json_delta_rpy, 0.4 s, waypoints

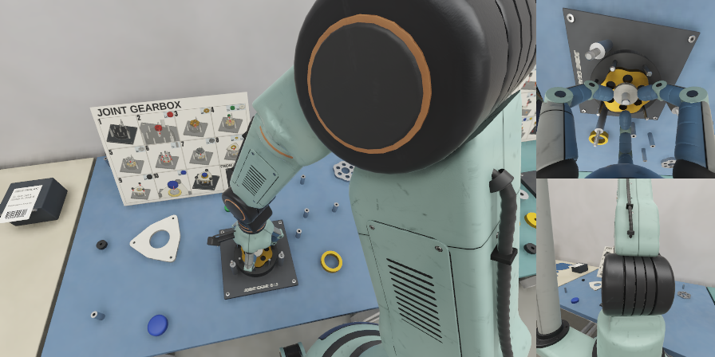R 298 183 59, 0 -1 -100, 93 -37 1, 37, tips 0 -27 132, 23 13 132, -23 13 132. Base. Camera 43 197 700, 59 -11 -80, -18 -98 0

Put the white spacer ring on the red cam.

{"arm": {"position": {"x": -0.1, "y": -0.1, "z": 7.9}, "rotation": {"roll": 0.0, "pitch": -0.1, "yaw": 0.1}, "grip": 0.27, "thumb": {"thumb_x": 0.0, "thumb_y": -1.6, "thumb_z": 0.0}, "index": {"index_x": 0.5, "index_y": 0.3, "index_z": -0.1}, "middle": {"middle_x": -0.5, "middle_y": 0.3, "middle_z": -0.2}}, "base": {"forward": 0.0, "left": -0.1, "turn_left": 0.0}}
